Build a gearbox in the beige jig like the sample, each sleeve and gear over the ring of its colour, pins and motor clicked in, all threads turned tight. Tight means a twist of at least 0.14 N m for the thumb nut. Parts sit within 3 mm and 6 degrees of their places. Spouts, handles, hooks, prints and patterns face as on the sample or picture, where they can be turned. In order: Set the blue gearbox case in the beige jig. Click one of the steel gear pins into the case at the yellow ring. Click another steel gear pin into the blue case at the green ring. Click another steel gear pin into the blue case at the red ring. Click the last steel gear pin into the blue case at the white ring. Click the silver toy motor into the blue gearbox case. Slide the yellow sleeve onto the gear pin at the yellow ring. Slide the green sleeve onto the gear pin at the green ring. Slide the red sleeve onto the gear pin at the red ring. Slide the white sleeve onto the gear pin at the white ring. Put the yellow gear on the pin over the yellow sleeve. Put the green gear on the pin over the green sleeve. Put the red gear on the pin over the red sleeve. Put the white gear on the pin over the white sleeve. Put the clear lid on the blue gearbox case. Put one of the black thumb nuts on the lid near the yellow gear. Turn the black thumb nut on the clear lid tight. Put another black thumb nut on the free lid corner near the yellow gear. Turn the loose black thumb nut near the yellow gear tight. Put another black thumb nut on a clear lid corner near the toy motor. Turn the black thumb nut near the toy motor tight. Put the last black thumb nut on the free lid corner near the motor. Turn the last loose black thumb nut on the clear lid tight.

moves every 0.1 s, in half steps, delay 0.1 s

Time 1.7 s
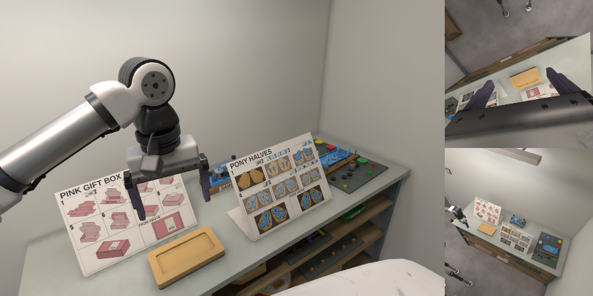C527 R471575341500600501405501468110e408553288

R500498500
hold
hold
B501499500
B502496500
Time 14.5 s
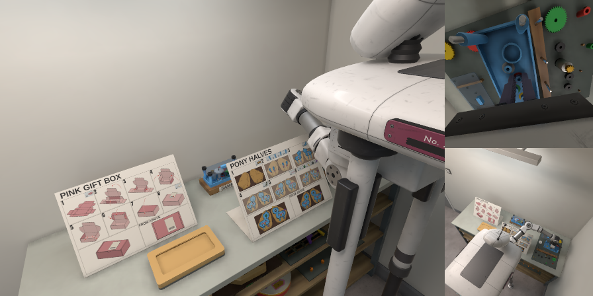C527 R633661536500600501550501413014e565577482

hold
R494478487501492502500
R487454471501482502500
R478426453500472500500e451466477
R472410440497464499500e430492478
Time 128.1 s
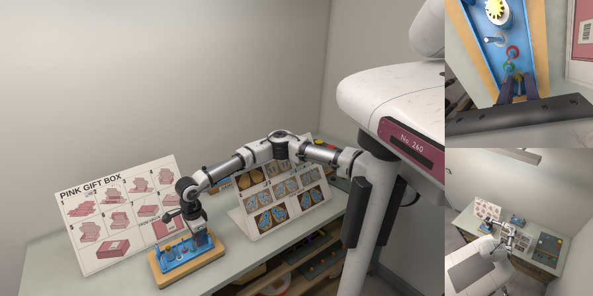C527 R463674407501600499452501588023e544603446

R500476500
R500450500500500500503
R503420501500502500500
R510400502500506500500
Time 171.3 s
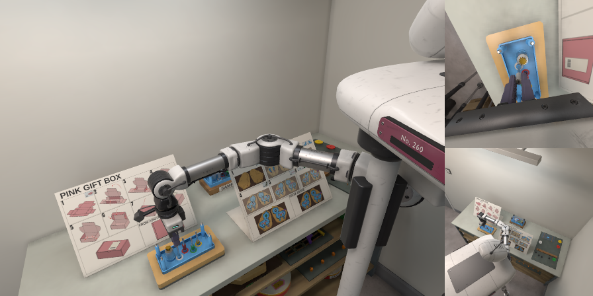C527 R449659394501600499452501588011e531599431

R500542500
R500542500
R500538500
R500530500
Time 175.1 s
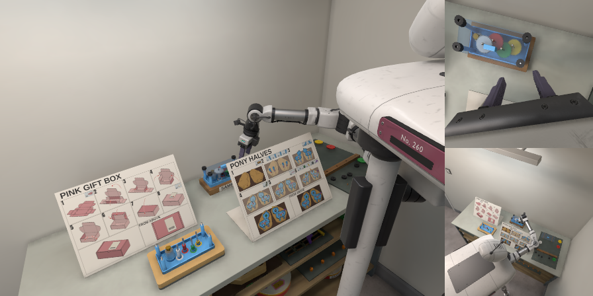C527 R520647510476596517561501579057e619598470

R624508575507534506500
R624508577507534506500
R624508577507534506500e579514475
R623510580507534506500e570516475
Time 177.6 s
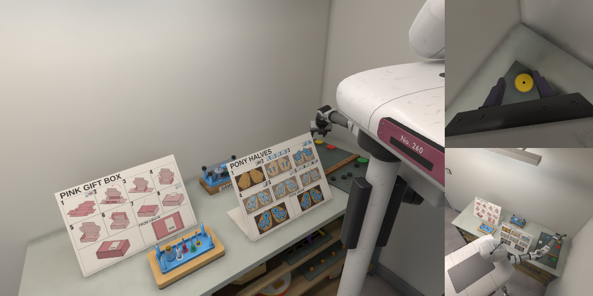C527 R630669587510584554598501480057e637612466

R506536484
R507544486
R501536493
R499520498
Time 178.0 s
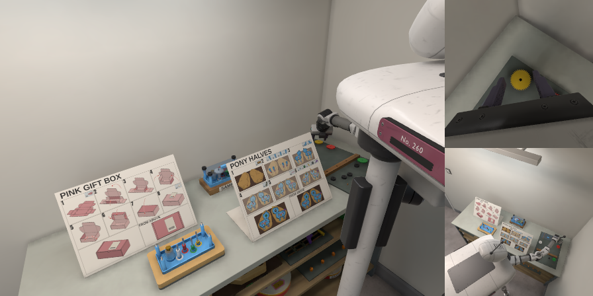C527 R631676584510584554598501480057e640615464

hold
hold
R498500501500500500460
R498500501500500500460
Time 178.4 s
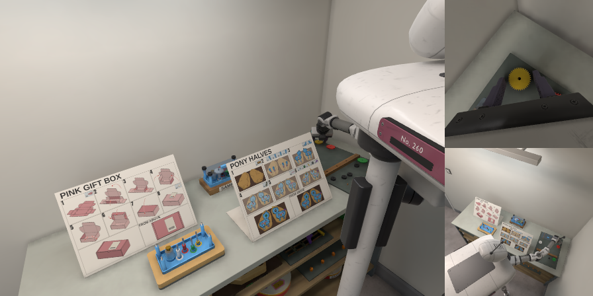C527 R631677584510584554598501480057e639616464

R500500500500500500460
hold
hold
R500500500500500500460
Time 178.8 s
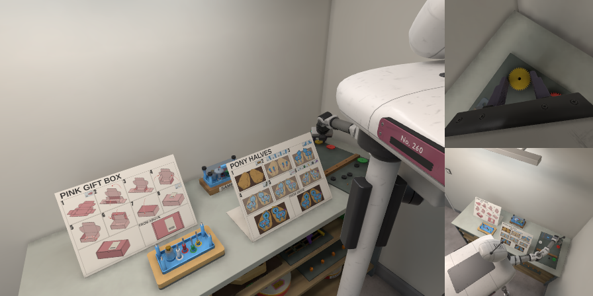C527 R631677584510584554598501480042e639616464

R500496500500500500490
R500482500500500500490
R500466500500500500490
R500458500
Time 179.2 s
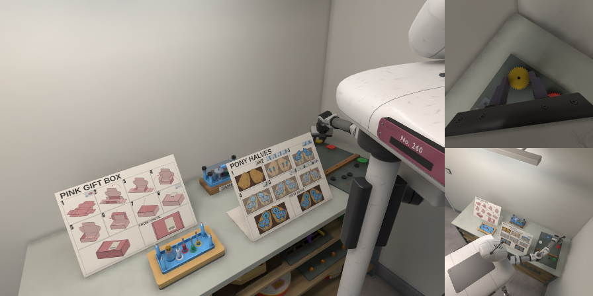C527 R631674584510584554598500480042e640614464

R500458500
R500474500
hold
hold
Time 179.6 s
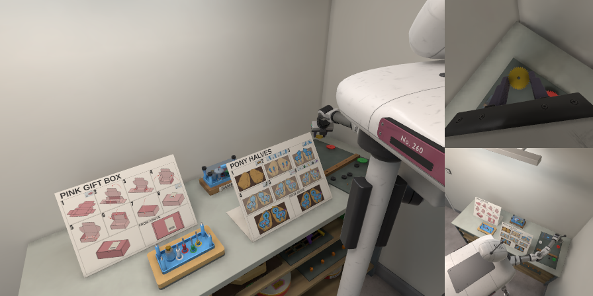C527 R631668584510584554598501480042e641611464

hold
hold
R485488485
R467476468500504500500
R442460446500506500500
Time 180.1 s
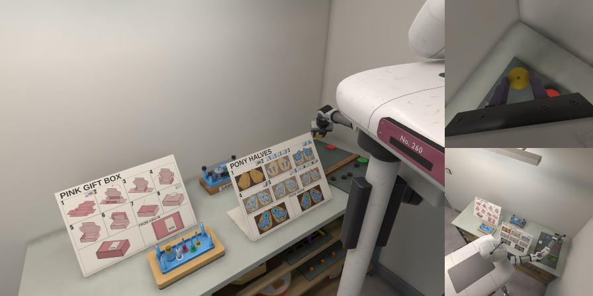C527 R628666581511584554598501479042e645610462

R425454432500506500500
R412450422500508500500
R407448420498508501500
R403450420498508501500
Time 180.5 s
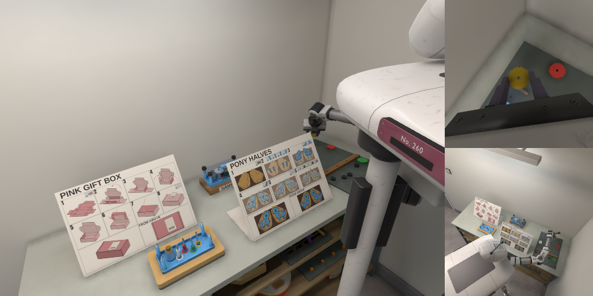C527 R611656566514583554597500474042e652604459

R401454421500508500500
R396458420500508500500
R395460423498508501500
R393464424497510499500
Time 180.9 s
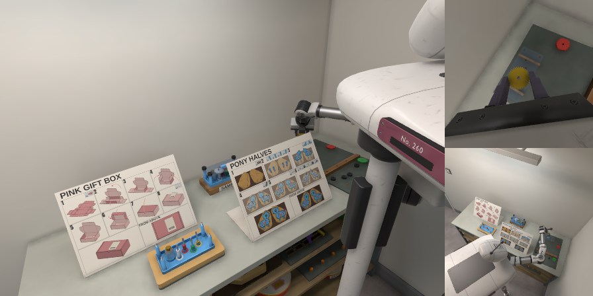C527 R590646550517583553595500469042e649598461

R390468425497510499500
R388472426500508500500
R387478429500508500500
R386482431500508500500
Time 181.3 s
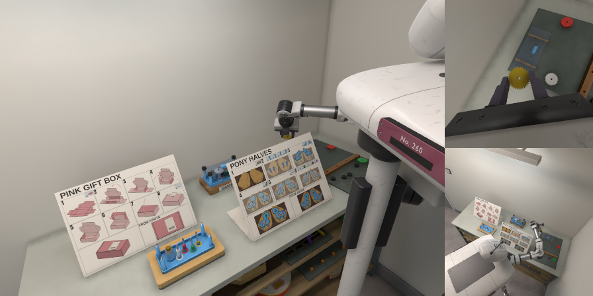C527 R567640535521583551593500463042e637594466

R385488434500508500500e409498526
R384494437500508500500e401504523
R382498437498508501500e396488516
R380502438500508500500e390472508
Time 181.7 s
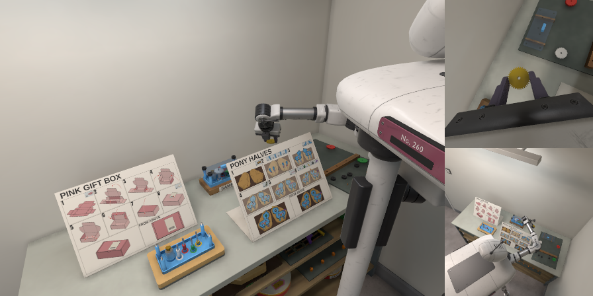C527 R543639521524583549590499457042e617592470

R381506440500508500500e382458498
R380508438500508500500e381468490
R383508435500508500500e381470481
R388508426500506500500e385480475
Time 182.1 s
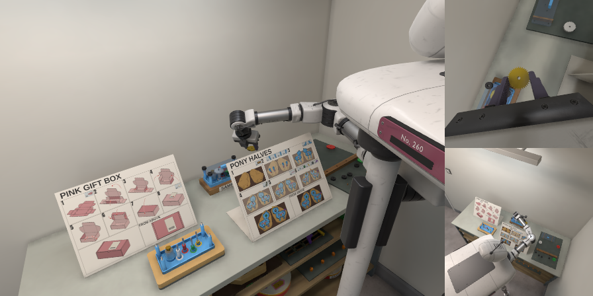C527 R518640508528583548588498452042e591586469

R392506420501506502500e388476467
R398508413499508503500e393490463
R402506409498508501500e393488454
R410508401498508501500e400490449
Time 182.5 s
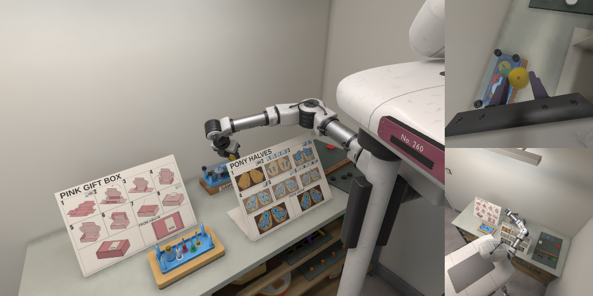C527 R497642490530583546585499447042e569582461

R417504396500508500500e407490444
R426504388500508500500e414490441
R434504382500508500500e422494440
R445504378500508500500e429488437
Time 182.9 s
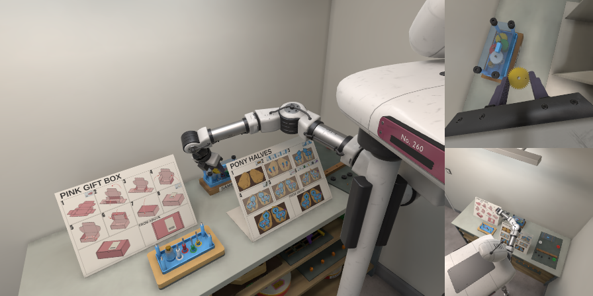C527 R480642467533583545581499442042e550580449

R455504374500508500500e436490436
R460502371500508500500e443496437
R466504369498508501500e446492434
R468506370498508501500e446494430
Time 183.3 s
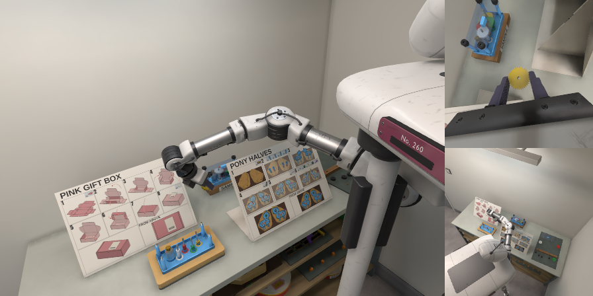C527 R472643441536583543578498437042e538579435

R468508370500508500500e447500422
R469516372499508498500e447510416
R471522382499508498500e453520420
R479532411498506501500e464524441
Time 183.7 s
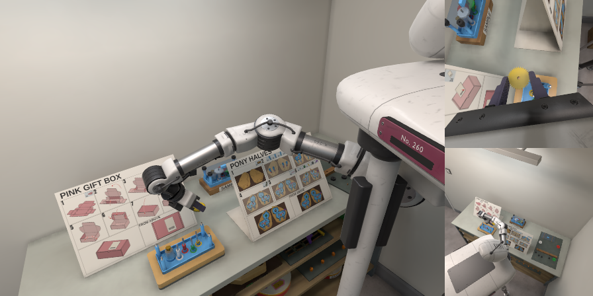C527 R465646414539583540574498433042e527580419

R487538445498504501500e475528463
R493534475
R498526490
R500514500
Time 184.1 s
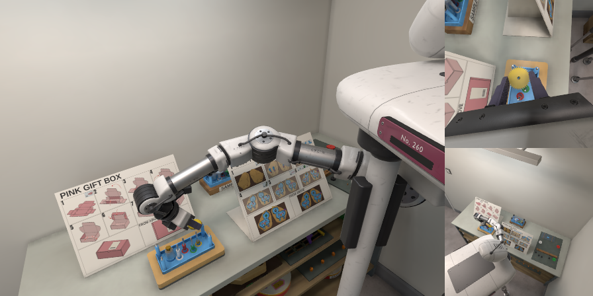C527 R464653407540583539573498432042e524585413

hold
R501502502
hold
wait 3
R498506501
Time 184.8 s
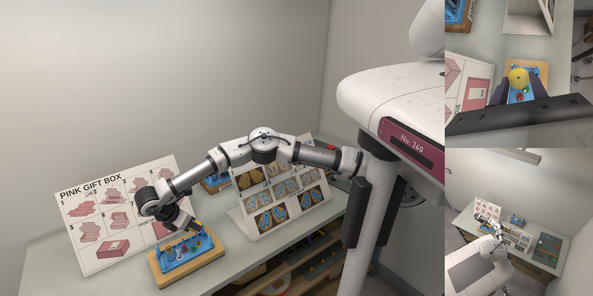C527 R464654407539583539573498432042e524585414

R498512501
R497514499
R499510498
R499506498
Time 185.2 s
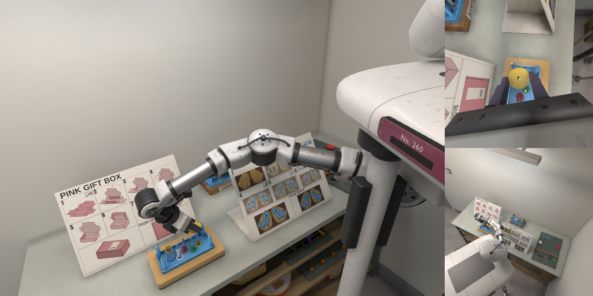C527 R463656407540583539573497432042e523587413

R500504500
hold
R500502500
hold
hold
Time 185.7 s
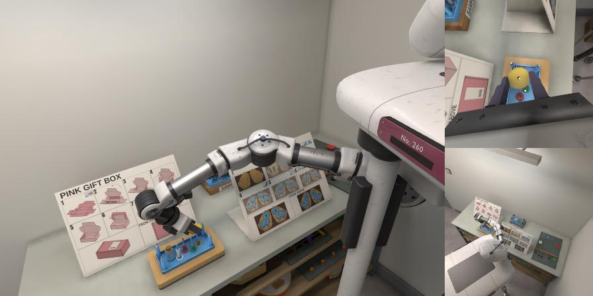C527 R463657407539583539573498432042e523587413

hold
R500504500503500501500
R500508500
R500510500
R500508500
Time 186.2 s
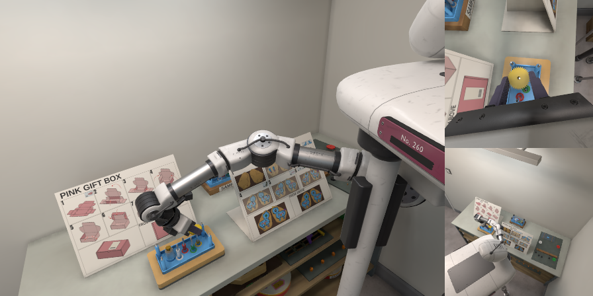C527 R463658407539583540573499432042e523588413

R500506500
hold
hold
hold
R502514499
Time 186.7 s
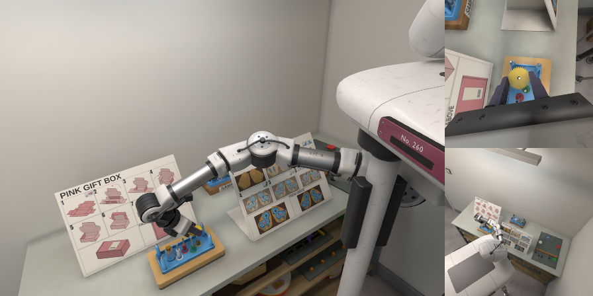C527 R463659407539583540573499432042e523588413

R502528499
R500538500
R498536501
R500530500
